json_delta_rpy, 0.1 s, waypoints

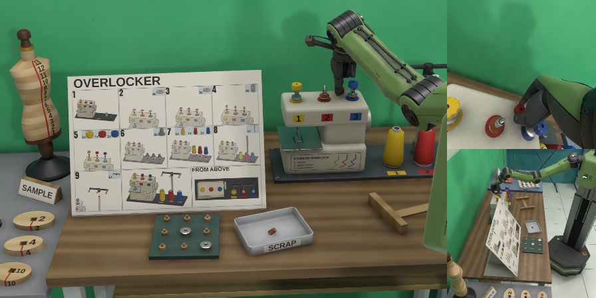R 585 -591 214, 0 0 -100, 35 -94 0, 10, tips 16 30 124, 15 65 125, 7 45 63, -10 43 55. Base. Camera -72 757 856, 54 -69 -48, -80 -60 -3

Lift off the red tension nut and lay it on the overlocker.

{"arm": {"position": {"x": 0.1, "y": -0.3, "z": -0.3}, "rotation": {"roll": 0.1, "pitch": -0.1, "yaw": 0.1}, "grip": 0.17, "thumb": {"thumb_x": -0.2, "thumb_y": -3.8, "thumb_z": 0.1}, "index": {"index_x": 0.0, "index_y": 4.0, "index_z": 0.1}, "middle": {"middle_x": 0.0, "middle_y": 0.1, "middle_z": 0.0}, "ring": {"ring_x": 0.0, "ring_y": -0.8, "ring_z": 0.5}}}
